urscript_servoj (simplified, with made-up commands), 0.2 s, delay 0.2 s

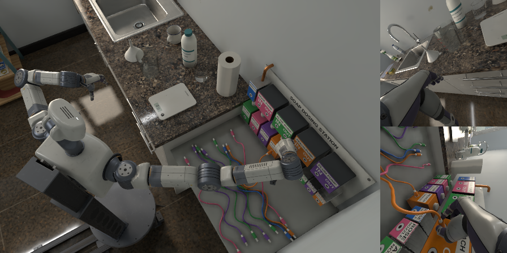R joints 87 66 -1 26 53 -96 -126, 496 -792 228, 56 -43 -71, 52 85 -10, 9, tips 17 30 124, 16 63 126, 6 45 63, -10 43 56, -22 42 50. L joints 94 60 -59 140 80 -103 74, 401 200 202, 0 0 -100, -100 0 0, 96, tips 15 12 123, 21 -106 124, 4 -106 125, -13 -107 122, -28 -104 102. Torso joints 557. Base. Camera -153 -688 1375, 42 26 -87, 47 -88 -4
right: servoj([1.5196, 1.1444, -0.0141, 0.4568, 0.9327, -1.6689, -2.1916])
right: rq_move(232)
right: set_thumb([0.017, 0.030, 0.124])
right: set_index([0.016, 0.063, 0.126])
right: set_middle([0.006, 0.045, 0.063])
right: set_ring([-0.010, 0.043, 0.056])
right: set_little([-0.022, 0.042, 0.050])
left: servoj([1.6375, 1.0414, -1.0339, 2.4363, 1.4044, -1.7983, 1.2998])
left: rq_move(0)
left: set_thumb([0.015, 0.012, 0.123])
left: set_index([0.021, -0.106, 0.124])
left: set_middle([0.004, -0.106, 0.125])
left: set_ring([-0.013, -0.107, 0.122])
left: set_little([-0.028, -0.104, 0.102])
set_torso([0.557])
set_base([0.000, 0.000, 0.0000])

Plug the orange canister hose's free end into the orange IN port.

right: servoj([1.0057, 1.2137, 0.2469, 0.8115, 1.1962, -1.6256, -2.0601])
right: rq_move(229)
right: set_thumb([0.016, 0.030, 0.124])
right: set_index([0.015, 0.064, 0.126])
right: set_middle([0.006, 0.044, 0.069])
right: set_ring([-0.010, 0.041, 0.061])
right: set_little([-0.022, 0.040, 0.055])
left: servoj([1.6379, 1.0416, -1.0336, 2.4340, 1.4049, -1.7979, 1.2975])
set_base([0.000, 0.000, -0.0004])
